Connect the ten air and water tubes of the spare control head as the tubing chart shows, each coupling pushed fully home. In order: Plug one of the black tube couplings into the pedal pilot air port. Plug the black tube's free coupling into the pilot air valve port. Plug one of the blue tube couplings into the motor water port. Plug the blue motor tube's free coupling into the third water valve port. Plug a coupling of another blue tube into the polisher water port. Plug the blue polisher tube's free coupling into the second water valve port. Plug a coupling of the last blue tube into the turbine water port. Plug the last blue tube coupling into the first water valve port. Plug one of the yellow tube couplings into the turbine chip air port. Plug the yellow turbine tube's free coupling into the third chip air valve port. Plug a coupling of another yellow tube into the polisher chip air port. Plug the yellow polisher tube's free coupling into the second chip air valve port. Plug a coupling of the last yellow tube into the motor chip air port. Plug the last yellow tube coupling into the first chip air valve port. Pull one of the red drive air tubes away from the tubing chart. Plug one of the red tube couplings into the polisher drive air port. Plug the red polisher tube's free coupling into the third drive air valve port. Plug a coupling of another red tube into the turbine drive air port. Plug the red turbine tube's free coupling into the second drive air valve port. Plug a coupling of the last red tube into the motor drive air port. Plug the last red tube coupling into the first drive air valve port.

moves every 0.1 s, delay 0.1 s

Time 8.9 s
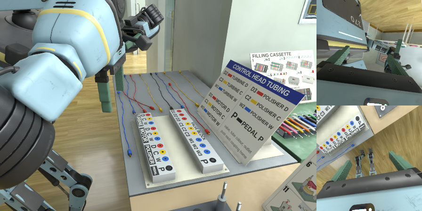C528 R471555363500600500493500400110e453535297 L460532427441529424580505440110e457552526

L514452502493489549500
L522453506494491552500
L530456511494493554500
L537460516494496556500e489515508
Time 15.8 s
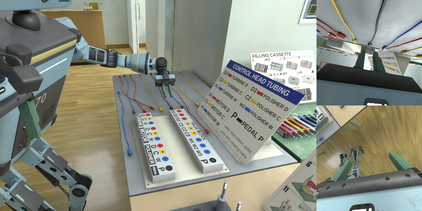C528 R442555309500600500493500400110e392537263 L513618500520557420597501525023e425579542

L507510478
L509515470
L509518469
L506516478
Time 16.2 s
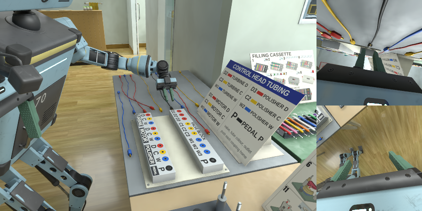C528 R442555309500600500493500400110e392537263 L515622492520557420597501524023e428582539

L503512491
L501510498
L500509499
L500505499
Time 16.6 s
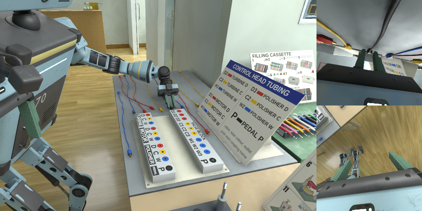C528 R442555309500600500493500400110e392537263 L517628486520557420597501524023e430586536

hold
hold
L500503500501500500477
hold
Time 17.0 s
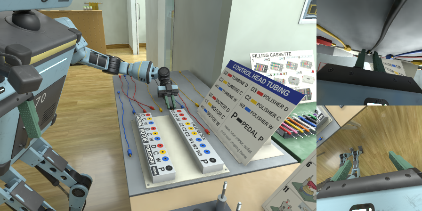C528 R442555309500600500493500400110e392537263 L517628486520557420597500525023e430587535

hold
hold
L499501499
L498491497
L499478494502502501500
